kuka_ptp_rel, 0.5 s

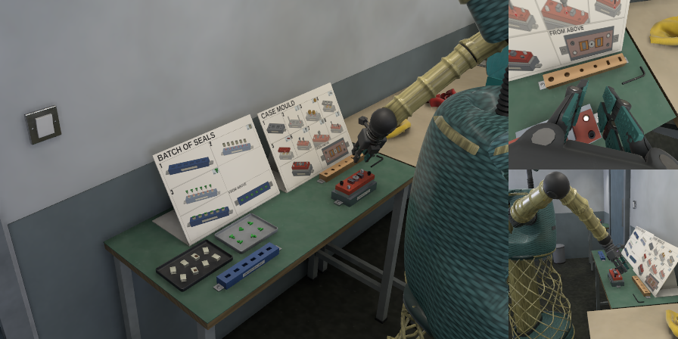R joints 115 35 39 119 49 55 117, 745 -185 116, 56 -11 -82, -25 -97 -4, 29. Torso joints 708. Base. Camera -655 904 1058, 78 -37 -50, -43 -90 0

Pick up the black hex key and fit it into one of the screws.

PTP_REL {A1 -0.68, A2 2.18, A3 2.07, A4 -12.86, A5 30.35, A6 0.80, A7 -6.48}
